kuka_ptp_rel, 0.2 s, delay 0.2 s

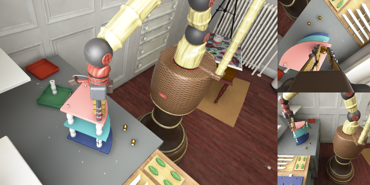R joints 0 27 19 76 0 57 -139, 699 0 1033, 0 0 -100, 66 75 0, 22. Torso joints 247. Base. Camera 994 368 1628, -59 -41 -70, -67 73 14

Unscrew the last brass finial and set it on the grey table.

PTP_REL {A1 0.04, A2 0.04, A3 0.01, A4 -0.07, A5 0.10, A6 0.13, A7 -5.05}
GRIP(0.0)
